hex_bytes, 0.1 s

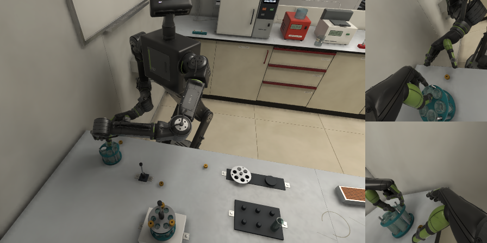R -334 768 736, -19 37 -91, -98 -16 14, 96, tips 15 -12 123, 21 106 124, 4 106 125, -13 107 122, -28 104 102. L -344 733 632, -2 100 1, 56 2 -83, 9, tips 14 -31 124, 15 -65 125, 6 -45 63, -10 -43 56, -22 -42 51. Base. Camera 824, 1 69 73, 100 -1 0

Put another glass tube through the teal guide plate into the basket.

8008008008008008000008008008008008008008008008008008008008008008008018038098108007FFFFF800800800800800800800800800800800800800800800800800800
